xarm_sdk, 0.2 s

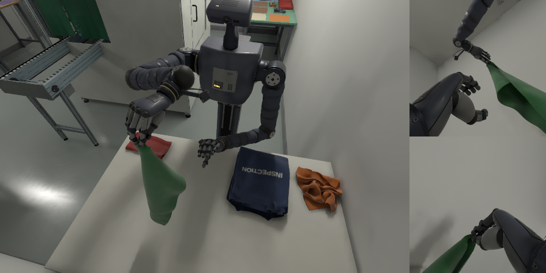R 702 -75 1368, 65 -16 -74, 72 -18 67, 0, tips 14 39 125, 23 52 126, 4 52 126, -12 47 121, -28 49 109. L 538 35 1108, 100 0 2, 2 18 -98, 49, tips 15 -15 124, 21 -79 125, 4 -79 125, -12 -79 121, -28 -82 109. Base. Camera 960 198 1767, -62 -23 -75, -33 94 -1
right.set_servo_cartesian([701.9, -75.3, 1368.4, 137.9, 0.0, 75.8])
right.set_gripper_position(0)
right.move_thumb(14.3, 38.8, 125.0)
right.move_index(22.5, 51.6, 126.1)
right.move_middle(4.4, 52.3, 126.2)
right.move_ring(-12.1, 46.9, 121.3)
right.move_little(-27.6, 48.6, 109.3)
left.set_servo_cartesian([537.9, 34.9, 1107.9, -88.6, 10.6, -89.7])
left.set_gripper_position(436)
left.move_thumb(15.0, -14.6, 124.3)
left.move_index(21.0, -78.8, 125.1)
left.move_middle(3.9, -79.0, 125.1)
left.move_ring(-12.4, -79.3, 121.1)
left.move_little(-27.7, -81.6, 109.1)
base.move(0.0, 0.0, 0.0)

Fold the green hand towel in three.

right.set_servo_cartesian([695.4, -69.4, 1374.1, 137.9, 0.0, 72.8])
right.move_thumb(19.6, 75.5, 105.8)
right.move_index(18.3, 29.8, 115.9)
right.move_middle(5.2, 41.3, 119.6)
left.set_servo_cartesian([538.0, 22.1, 1113.3, -83.0, 10.7, -86.6])
left.set_gripper_position(435)
left.move_thumb(15.1, -14.4, 124.3)
left.move_index(21.0, -78.9, 125.0)
left.move_ring(-12.4, -79.5, 121.2)
left.move_little(-27.4, -81.2, 109.0)
